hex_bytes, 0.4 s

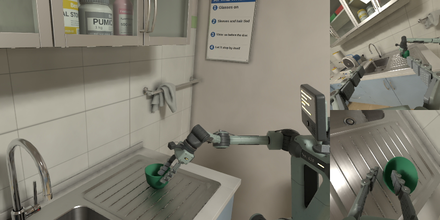R 12 573 965, -59 81 2, -20 -17 96, 40. L 489 313 680, -96 7 27, 28 22 93, 116. Camera 657, 1 28 96, 100 -3 0

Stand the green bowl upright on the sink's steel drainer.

8538184F0800800800A7C800800800800800800000
